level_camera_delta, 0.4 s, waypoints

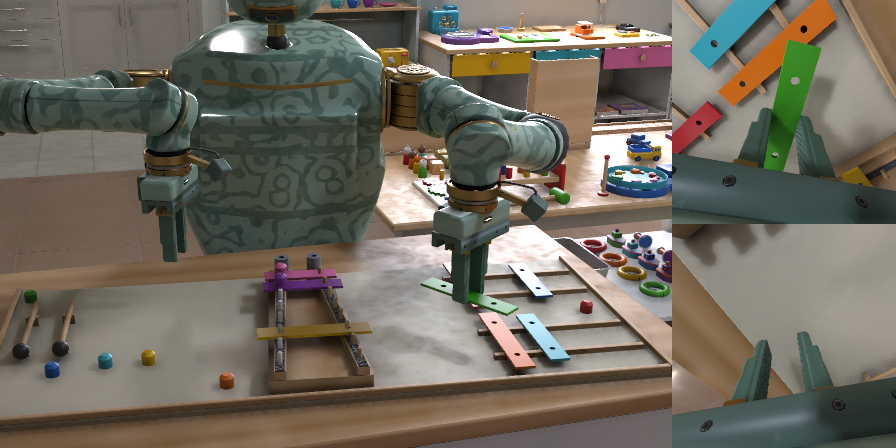R -236 506 1256, 1 100 0, -19 0 -98, 28. L 181 509 1122, 1 100 1, -69 1 -73, 26. Base. Camera 1456, 0 35 94, 100 0 0

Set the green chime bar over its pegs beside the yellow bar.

R398511496501492501500 L397490497500451500488 B500500500
